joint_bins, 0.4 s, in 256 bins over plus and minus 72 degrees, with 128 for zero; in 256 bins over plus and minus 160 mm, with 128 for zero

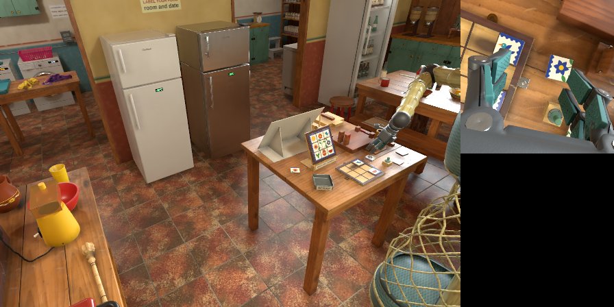R joints 82 36 68 135 43 80 111, 524 -36 116, 39 3 -92, -4 -100 -5, 76. Torso joints 833. Base. Camera -76 1477 1001, 68 -51 -53, -62 -78 -5

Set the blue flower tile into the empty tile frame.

128 136 124 120 126 119 114 174 128 128 128 128
